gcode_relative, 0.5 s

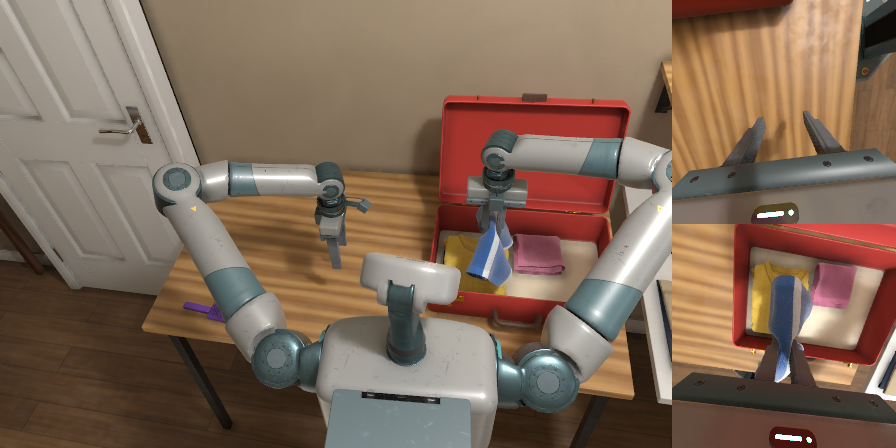R 497 -177 1000, 0 0 -100, -7 -100 0, 19. L 493 207 913, 0 1 -100, -100 3 0, 70. Base. Camera -470 -54 2050, 67 18 -72, 14 -98 -11

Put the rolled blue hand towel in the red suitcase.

T1 G91 G1 X-0.1 Y-0.7 Z-0.1 A0.0 B0.0 C0.0 S16.3
T2 G91 G1 X0.2 Y-0.5 Z0.0
M100 (base) -25.3 -76.2 0.1
